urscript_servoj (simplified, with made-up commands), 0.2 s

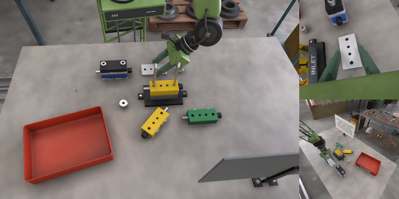R joints -17 35 118 -46 57 -29, 690 42 12, -8 -67 -74, -99 12 0, 51. Torso joints 631. Base. Camera 1205 -108 638, -52 13 -85, 21 98 3
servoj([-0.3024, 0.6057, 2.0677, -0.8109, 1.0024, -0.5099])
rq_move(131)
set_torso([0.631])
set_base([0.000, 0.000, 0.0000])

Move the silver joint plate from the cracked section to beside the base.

servoj([-0.3025, 0.6101, 2.0681, -0.8124, 0.9997, -0.5059])
rq_move(153)
set_base([0.000, 0.000, -0.0001])
